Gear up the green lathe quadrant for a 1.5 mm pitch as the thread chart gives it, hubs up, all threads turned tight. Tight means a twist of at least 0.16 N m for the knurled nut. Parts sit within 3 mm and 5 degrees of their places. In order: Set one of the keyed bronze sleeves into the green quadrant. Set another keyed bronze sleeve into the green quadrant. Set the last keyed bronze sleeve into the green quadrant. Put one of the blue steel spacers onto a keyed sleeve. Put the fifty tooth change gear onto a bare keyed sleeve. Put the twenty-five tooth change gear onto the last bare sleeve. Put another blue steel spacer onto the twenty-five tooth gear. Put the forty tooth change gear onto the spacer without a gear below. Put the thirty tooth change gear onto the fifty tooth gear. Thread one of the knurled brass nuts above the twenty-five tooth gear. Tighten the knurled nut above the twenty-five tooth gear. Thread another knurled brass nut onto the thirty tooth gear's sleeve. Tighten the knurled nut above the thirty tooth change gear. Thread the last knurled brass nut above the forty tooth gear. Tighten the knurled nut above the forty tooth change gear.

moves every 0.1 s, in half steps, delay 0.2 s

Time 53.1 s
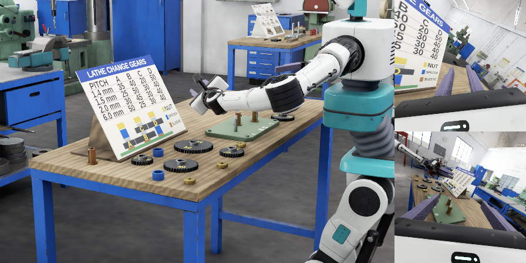C515 R586604827411507455455478586128e682643808 L503603763475501597567428518036e561583638

hold
L498500498498500500500
L487500487494502504500
L470500474490502507500
L450502459483502513500
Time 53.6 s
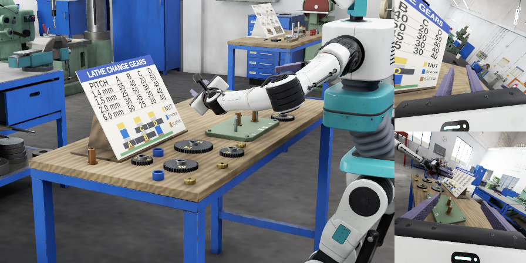C515 R586604827411507455455478586128e682643808 L503603763475502597568429519036e561581638

L433502446477502517500
L424502437473502518500
L422502433471504518500
L422502433471504520500
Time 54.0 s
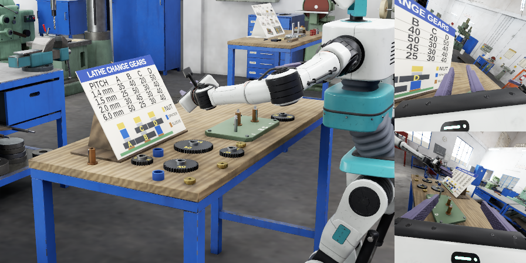C515 R586604827411507455455478586128e682643808 L488603751476516596576442528036e560577638

L420502433471502520500
L420504431471500518500
L422508427471496516500
L429514421471490512500
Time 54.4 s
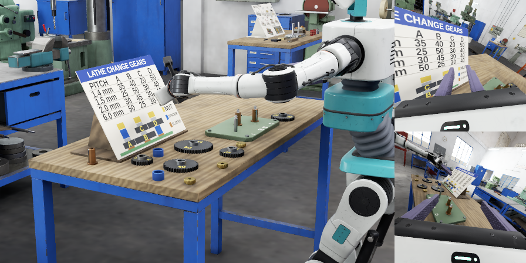C515 R586604827411507455455478586128e682643808 L473603738475531592583458536036e555577641

L433518416471484510500
L441524412474478506500
L449530411476474505500
L453532411476472503500
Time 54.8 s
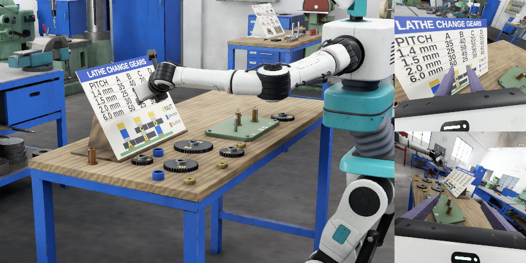C515 R586604827411507455455478586128e682643808 L458606720465547581583475550036e554576643

L457532413478472499500
L461532413478470499500
L459534413478470501500
L453538423478472501500
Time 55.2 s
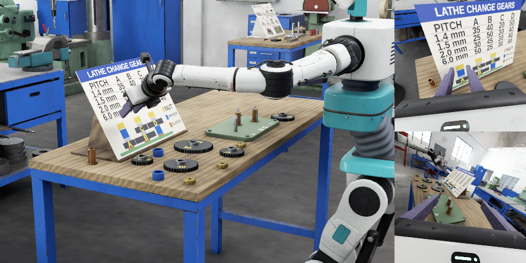C515 R586604827411507455455478586128e682643808 L448614700450559563570486570036e555574641

L444548436480474499500
L440554464486480499500
L442550492490486501500e461518546
L455540509e463512544
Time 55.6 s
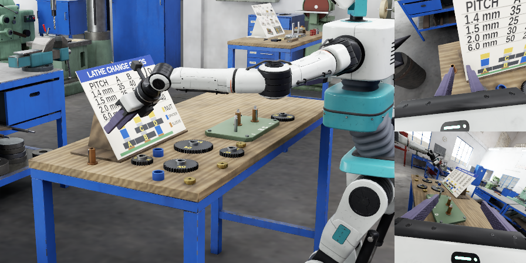C515 R586604827411507455455478586128e682643808 L437623685439567542555497584036e551577646

L469526514
L485514509
L496504504
hold
